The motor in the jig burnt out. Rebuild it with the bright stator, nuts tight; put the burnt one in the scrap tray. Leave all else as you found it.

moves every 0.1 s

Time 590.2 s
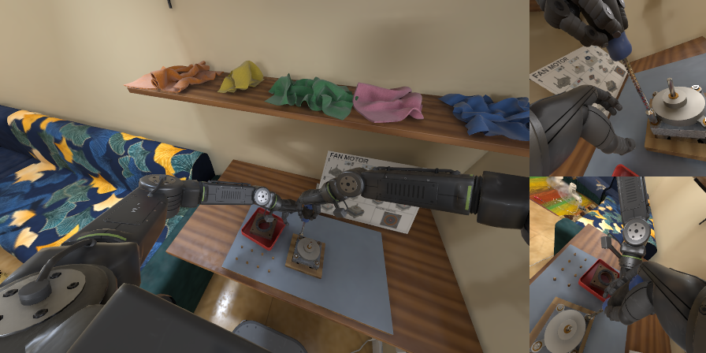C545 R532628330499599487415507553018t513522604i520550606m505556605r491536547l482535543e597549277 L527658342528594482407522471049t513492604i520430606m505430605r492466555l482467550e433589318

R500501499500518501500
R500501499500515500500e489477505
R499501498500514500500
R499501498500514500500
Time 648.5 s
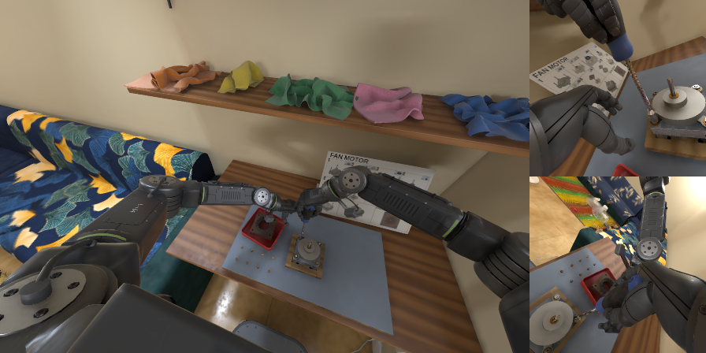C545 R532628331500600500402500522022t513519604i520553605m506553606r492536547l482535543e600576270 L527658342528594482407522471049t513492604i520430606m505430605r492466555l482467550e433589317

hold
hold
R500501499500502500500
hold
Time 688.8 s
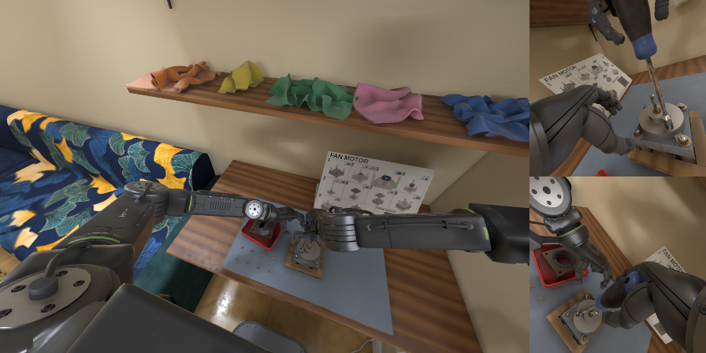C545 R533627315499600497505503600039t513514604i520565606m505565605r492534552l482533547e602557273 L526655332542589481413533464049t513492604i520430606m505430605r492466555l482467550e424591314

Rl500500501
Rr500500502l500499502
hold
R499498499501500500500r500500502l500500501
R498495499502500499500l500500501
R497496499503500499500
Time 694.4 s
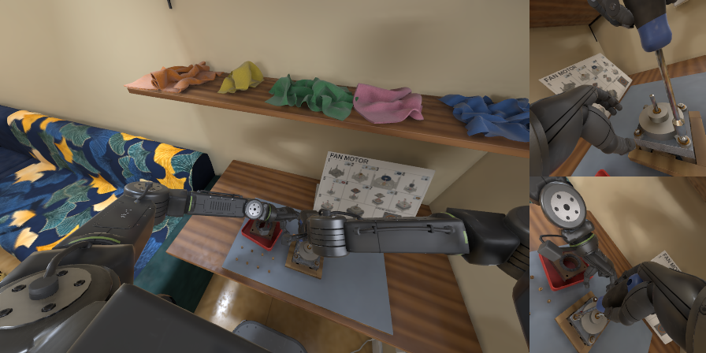C545 R527625313501600498504502600022t512521604i520556605m505555605r491536547l482535542e599565275 L526656332542589481413533464049t513492604i520430606m505430605r492466555l482467550e424591313

R500503499500465499500
R499504498500447499500
R499503498500435500500e520472483
R499503497499430501500
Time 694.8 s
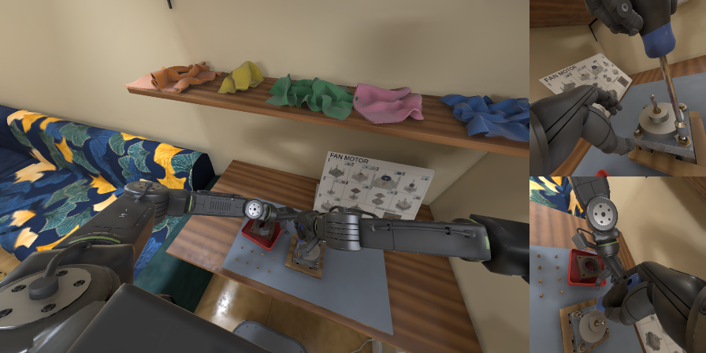C545 R526627313504600498456504590022t512521604i520556605m505555605r491536547l482535542e605563269 L526655332542589481413533464049t513492604i520430606m505430605r492466555l482467550e424591314

R499501498499433502500
R499498500500439502500
R499497503501446502500e493493507
R499498502501445502500
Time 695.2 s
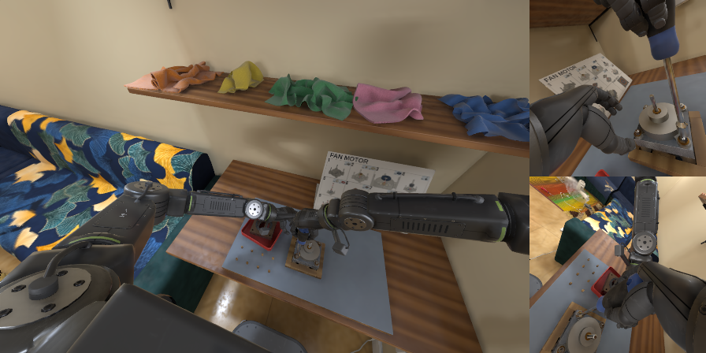C545 R526628312505600500408505539022t512521604i520556605m505555605r491536547l482535542e604551271 L526655332542589481413533464049t513492604i520430606m505430605r492466555l482467550e424591314

R499498499500437502500
R499498496499434502500
R498497496499441503500
R498497497499456502500
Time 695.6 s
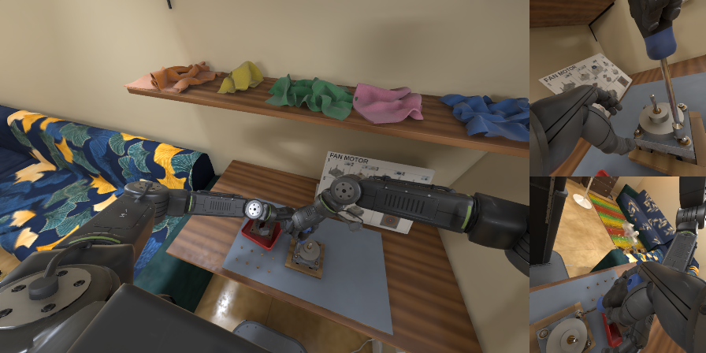C545 R526627312504600502402504480022t512521604i520556605m505555605r491536547l482535542e600562274 L526656332542589481413533464049t513492604i520430606m505430605r492466555l482467550e424591314

R498498498
R499499498500488500500
hold
hold
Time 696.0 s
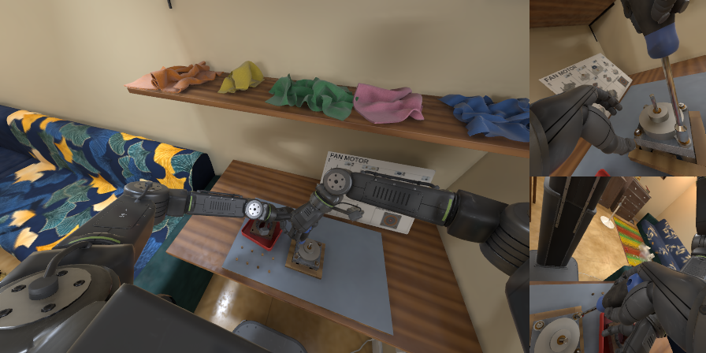C545 R526627312501600502412502452022t512521604i520556605m505555605r491536547l482535542e597564276 L526656332542589481413533464049t513492604i520430606m505430605r492466555l482467550e424591313

R501499499
Rt502516496i500492498m499493497
R501500499t503521493i499490497m499490496
R502502499t503522493i499489497e499499501
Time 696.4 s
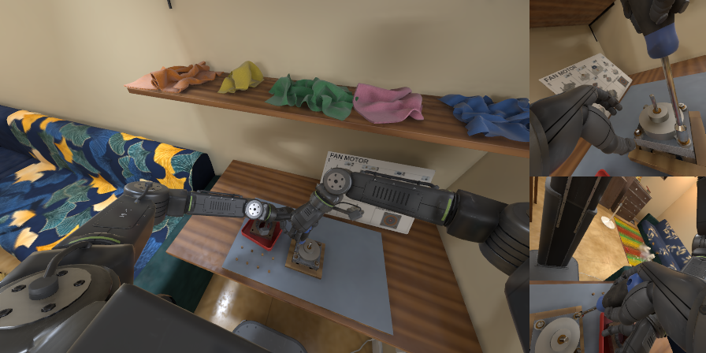C545 R526627312502600502413502451022t512521604i520556605m504555605r491536547l482535542e597564276 L526656332542589481413533464049t513492604i520430606m505430605r492466555l482467550e424591313

R503504498500500499500t503523493i498488497m500489496e499499501
R502505499500502499500e499500501
R501504499500511500500e505500496
R500502499500521500500t502523492e510498492
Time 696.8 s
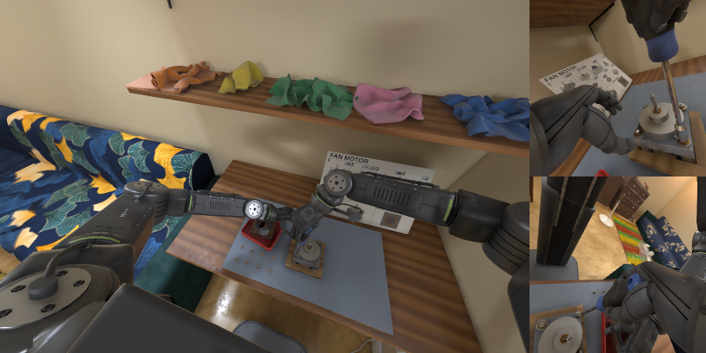C545 R526628312502600502411503454021t512521604i520556605m505554605r491536547l482535542e597563276 L526655332542589481413533464049t513492604i520430606m505430605r492466555l482467550e424591314

R500502499500520500500
R500502498500513500500
hold
hold
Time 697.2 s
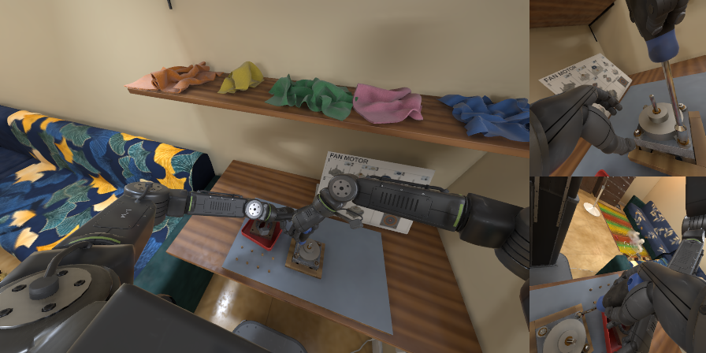C545 R526629312502600501405503470021t512522604i520556605m505554605r491536547l482535542e599563274 L526656332542589481413533464049t513492604i520430606m505430605r492466555l482467550e424591314

hold
hold
R499502499500509500500
R499502500501518500500
R499502500501525500500
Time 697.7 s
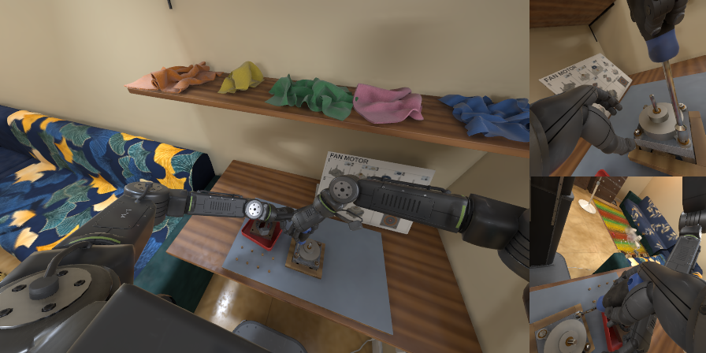C545 R526629312503600501403503478021t512522604i520555605m505554605r491536547l482535542e601562274 L526656332542589481413533464049t513492604i520430606m505430605r492466555l482467550e424591314

R499502500501526501500e509489493
R499502499500519501500
hold
hold
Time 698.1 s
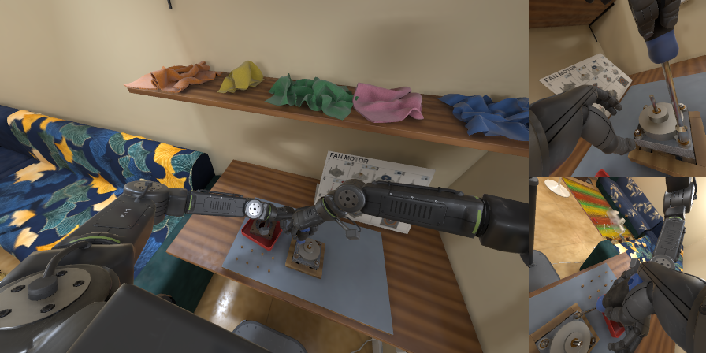C545 R526628313502600501400502501021t512522604i520555605m505554605r491536547l482535542e603558272 L526655332542589482413533464049t513492604i520430606m505430605r492466555l482467550e424591314

hold
hold
R501502499501509500500
R501502499501518500500
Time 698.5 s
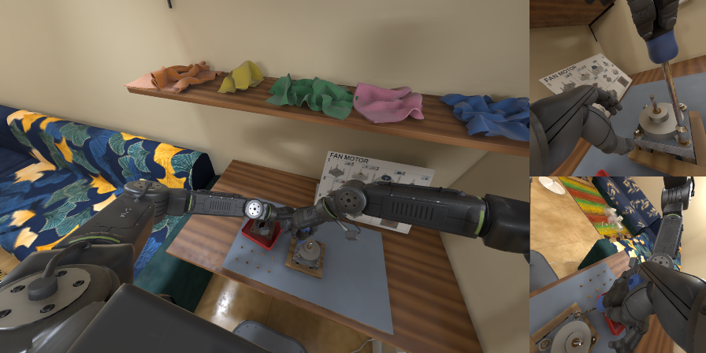C545 R526628313503600501400503503021t512522604i520555605m505554605r491536547l482535542e603558272 L526655332542589482413533464049t513492604i520430606m505430605r492466555l482467550e424591314

R501502499501525501500
R501502499501526501500
R500502499500519501500
hold
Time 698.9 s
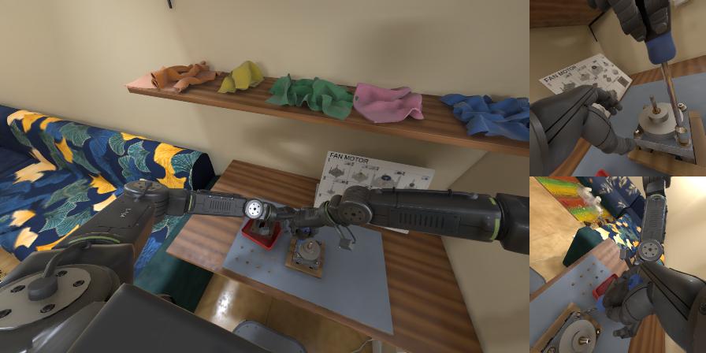C545 R526628313502600501405502531021t512522604i520555605m505554605r491536547l482535542e604553271 L526655332542589481413533464049t513492604i520430606m505430605r492466555l482467550e424591314

Rt504522492
hold
hold
hold
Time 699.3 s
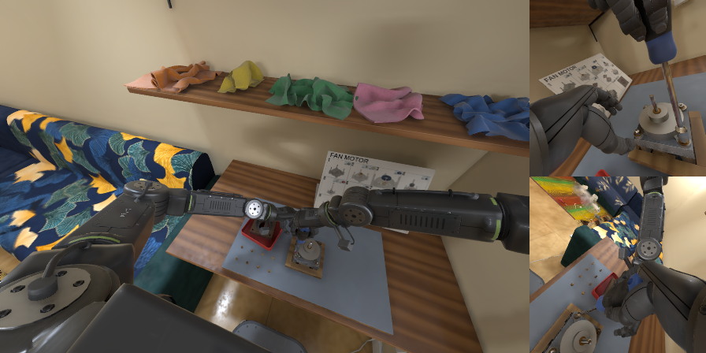C545 R526628313502600501405502532021t513521604i520555605m505554605r491536547l482535542e604552271 L526655332542589481413533464049t513492604i520430606m505430605r492466555l482467550e424591314

R501501499501509500500
R502502499501518499500
R502502499500525500500
R501502498500526500500
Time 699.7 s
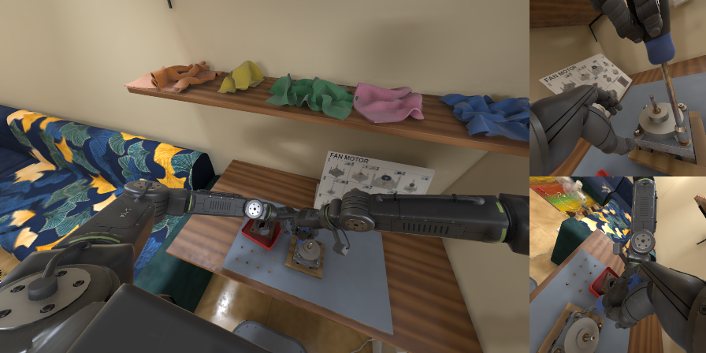C545 R527628313503600501413502549021t513521604i520556605m505554605r491536547l482535542e605551270 L526655332542589481413533464049t513492604i520430606m505430605r492466555l482467550e424591314

R500501499500519500500
R500500499501511500500t501523493m500491496
hold
hold
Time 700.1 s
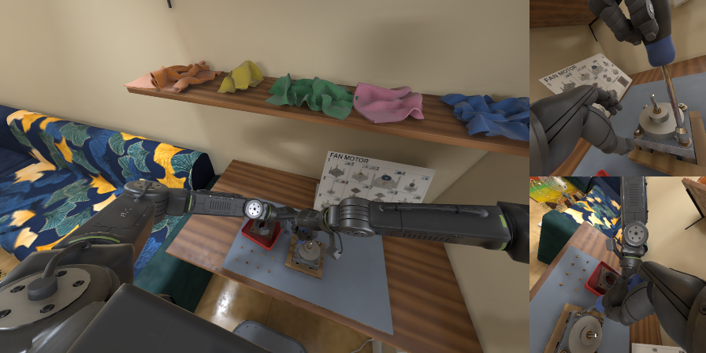C545 R527629313503600501420502560021t513521604i520556606m505554605r491536547l482535542e606554269 L526655332542589481413533464049t513492604i520430606m505430605r492466555l482467550e424590314

hold
hold
R499500499500509500500
R499500499500517500500
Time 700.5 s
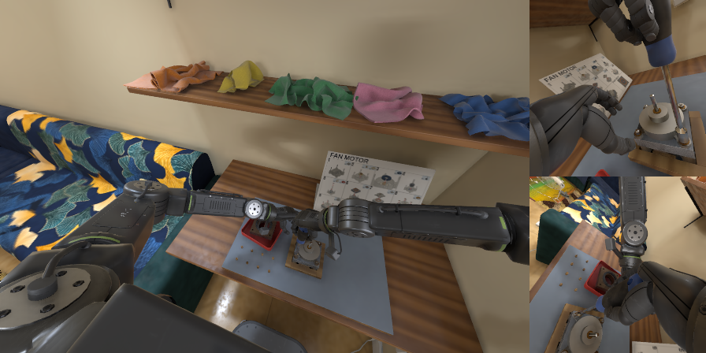C545 R526629313503600500423502564021t513521604i520556606m505554605r491536547l482535542e606555269 L526655332542589481413533464049t513492604i520430606m505430605r492466555l482467550e424590314

R499499499501524500500
R500499499501526500500
R500499499501520500500
hold
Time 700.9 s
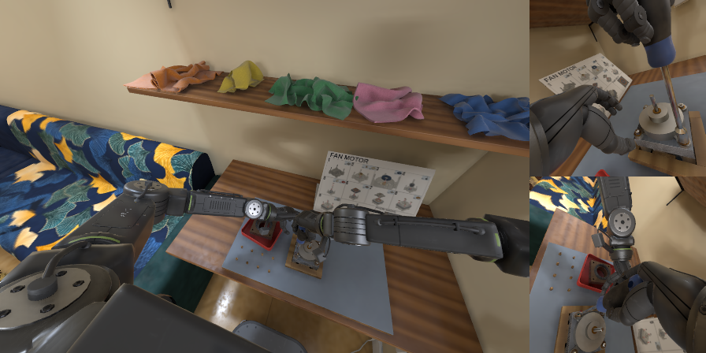C545 R526629313503600500441501581021t509522604i521555605m505555605r491536547l482535542e606561268 L526655332542589481413533464049t513492604i520430606m505430605r492466555l482467550e424590314

Rt506522493m499488496
hold
Rt508522492i498489496
hold
R500499499500503500500t508523492m500491496
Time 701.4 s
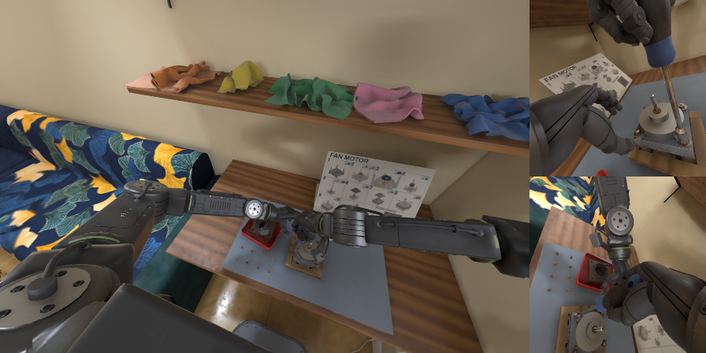C545 R526629313503600500443501582020t510522604i521555605m504554605r491536547l482535542e606562268 L526655332542589481413533464049t513492604i520430606m505430605r492466555l482467550e424590314

R500499499500509500500
R500499499500514500500
R500499499500518500500
R500499499501516500500
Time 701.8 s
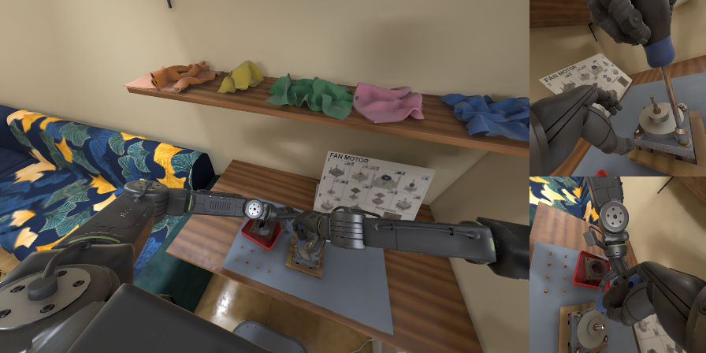C545 R527629313503600499453502588020t509522604i522555605m504553605r491536547l482535542e605564268 L526655332542589481413533464049t513492604i520430606m505430605r492466555l482467550e424590314

Rt510523493i497488496
hold
hold
hold
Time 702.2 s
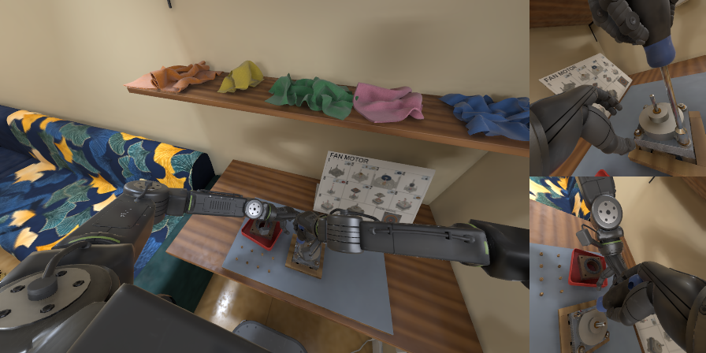C545 R527629313503600500461501592020t509522604i522555605m504553605r491536547l482535542e605566269 L526655332542589481413533464049t513492604i520430606m505430605r492466555l482467550e424590314

Rt511523492
R499499499500500500500
R499499499500495500500e501494500
R499498499500488500500t512523492i496487496e504490498
R499497499500485500500
